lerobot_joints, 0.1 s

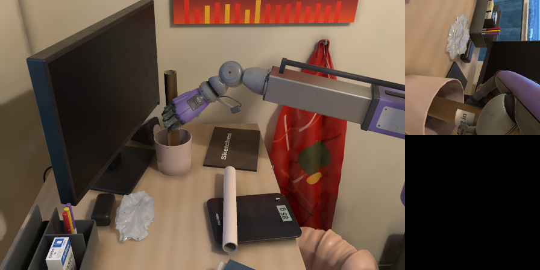R joints -69 97 239 29 -50 -99, 306 837 153, 48 53 -70, -78 62 -6, 28, tips 16 23 122, 22 67 123, 4 67 123, -13 62 120, -27 63 107. Torso joints 692. Camera -685 787 699, 86 -3 -51, -3 -100 0
{"j1.pos": -69.2, "j2.pos": 96.5, "j3.pos": 238.6, "j4.pos": 28.8, "j5.pos": -50.0, "j6.pos": -98.6, "grip.pos": 31, "thumb_x.pos": 15.6, "thumb_y.pos": 23.3, "thumb_z.pos": 122.2, "index_x.pos": 21.7, "index_y.pos": 66.8, "index_z.pos": 123.0, "middle_x.pos": 4.2, "middle_y.pos": 66.7, "middle_z.pos": 122.6, "ring_x.pos": -12.8, "ring_y.pos": 61.7, "ring_z.pos": 119.5, "little_x.pos": -27.3, "little_y.pos": 62.6, "little_z.pos": 107.3, "t1.pos": 691.6}

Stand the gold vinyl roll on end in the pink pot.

{"j1.pos": -69.2, "j2.pos": 95.9, "j3.pos": 238.0, "j4.pos": 29.0, "j5.pos": -49.5, "j6.pos": -99.0, "grip.pos": 15, "thumb_x.pos": 16.6, "thumb_y.pos": 43.9, "thumb_z.pos": 116.1, "index_x.pos": 21.0, "index_y.pos": 54.9, "index_z.pos": 120.2, "middle_x.pos": 4.4, "middle_y.pos": 60.7, "middle_z.pos": 120.6, "ring_x.pos": -12.6, "ring_y.pos": 60.4, "ring_z.pos": 118.9, "little_x.pos": -27.3, "little_y.pos": 62.4, "little_z.pos": 107.3, "t1.pos": 691.6}
